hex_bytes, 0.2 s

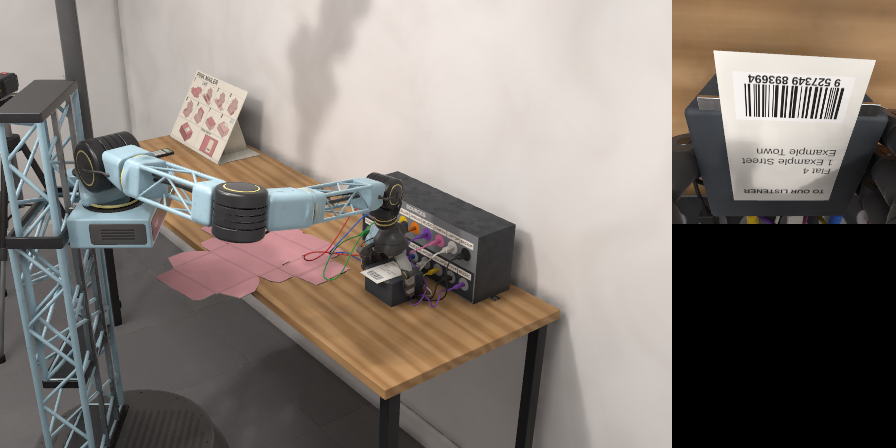R 153 1060 1942, 13 98 15, -58 -5 81, 114, tips 0 -70 176, 30 67 179, 0 67 179, -30 67 178. Base. Camera 1112, 0 42 91, 100 0 0

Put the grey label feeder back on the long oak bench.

7D980280880080080059D8008187F5800800800800800800800800800800800800
